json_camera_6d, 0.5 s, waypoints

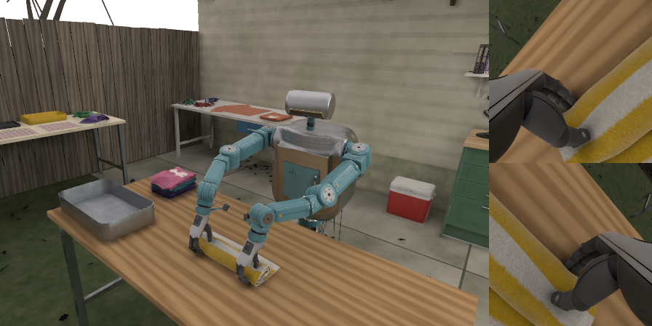R -161 328 1270, 18 80 57, -59 55 -60, 45, tips 15 17 124, 21 76 125, 4 78 125. L 21 386 1123, 20 81 55, 64 -54 56, 44, tips 16 -17 125, 21 -76 125, 4 -77 125. Base. Camera 1576, 2 -94 -34
{"right": {"position": [-0.161, 0.328, 1.270], "rotation": [0.791, 0.227, -0.568, -0.586, 0.549, -0.597], "gripper": 0.045, "thumb": [0.015, 0.017, 0.124], "index": [0.021, 0.076, 0.125], "middle": [0.004, 0.078, 0.125]}, "left": {"position": [0.021, 0.386, 1.123], "rotation": [-0.746, -0.241, 0.621, 0.636, -0.535, 0.556], "gripper": 0.044, "thumb": [0.016, -0.017, 0.125], "index": [0.021, -0.076, 0.125], "middle": [0.004, -0.077, 0.125]}, "base": [0.000, 0.000, 0.000]}

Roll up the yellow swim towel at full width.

{"right": {"position": [-0.157, 0.326, 1.273], "rotation": [0.792, 0.226, -0.567, -0.582, 0.560, -0.589], "gripper": 0.018, "thumb": [0.016, 0.035, 0.122], "index": [0.021, 0.064, 0.123], "middle": [0.004, 0.069, 0.124]}, "left": {"position": [0.024, 0.384, 1.127], "rotation": [-0.746, -0.243, 0.620, 0.634, -0.543, 0.550], "gripper": 0.017, "thumb": [0.016, -0.035, 0.121], "index": [0.021, -0.063, 0.124], "middle": [0.004, -0.069, 0.124]}, "base": [0.000, 0.000, 0.000]}
